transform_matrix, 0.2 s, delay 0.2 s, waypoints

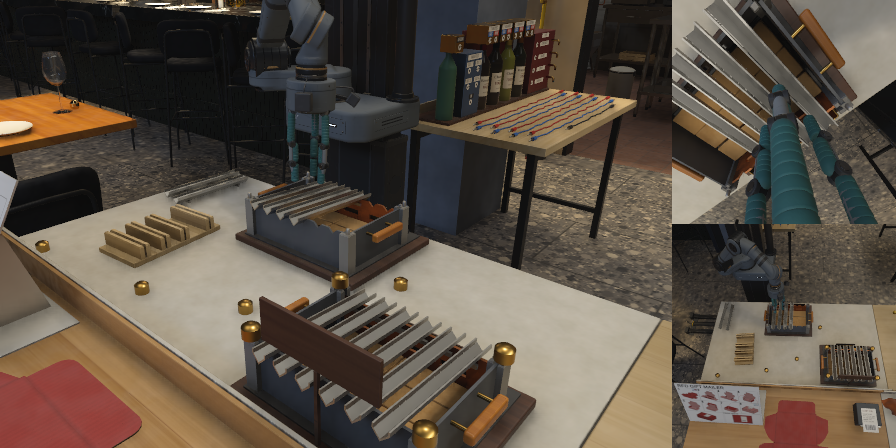R 388 257 140, 6 1 -100, 2 -100 -1, 49. Base. Camera 1200 1071 544, -67 -61 -41, -67 74 0
matrix: 0.998 0.018 0.058 0.388 0.017 -1.000 0.014 0.257 0.058 -0.013 -0.998 0.140; gripper: 0.049
base: 0.000 0.000 0.000

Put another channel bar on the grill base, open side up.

matrix: 0.998 0.025 0.059 0.386 0.025 -1.000 0.002 0.204 0.059 -0.001 -0.998 0.135
base: 0.000 0.001 0.000
